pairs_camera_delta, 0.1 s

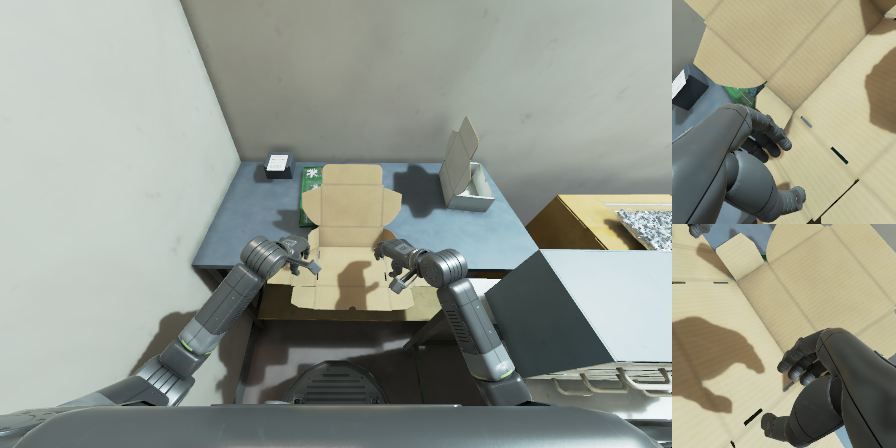R 150 125 681, -7 54 84, -49 -75 44, 47, tips 15 16 124, 21 78 125, 4 78 125, -13 78 122, -27 80 109. L -106 119 671, 0 64 77, -26 74 -62, 42, tips 15 -18 124, 21 -75 126, 4 -76 125, -13 -76 122, -27 -78 109. Base. Head 0 50. Camera 663, 0 -64 -77

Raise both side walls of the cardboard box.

R: position x=+26 y=+8 z=-11 rotation rx=+4.8 ry=+3.1 rz=+6.5 grip=-7 thumb thumb_x=+0 thumb_y=+5 thumb_z=+0 index index_x=+0 index_y=-2 index_z=+0 middle middle_x=+0 middle_y=-1 middle_z=+0 ring ring_x=+0 ring_y=-1 ring_z=+0 little little_x=+0 little_y=-2 little_z=+0 | L: position x=-16 y=+5 z=-5 rotation rx=+4.1 ry=+0.8 rz=-1.5 grip=-1 thumb thumb_x=+0 thumb_y=+0 thumb_z=+0 index index_x=+0 index_y=+0 index_z=+0 middle middle_x=+0 middle_y=+0 middle_z=+0 ring ring_x=+0 ring_y=+1 ring_z=+0 little little_x=+0 little_y=+0 little_z=+0 | base forward=+0 left=+0 turn_left=+0.0
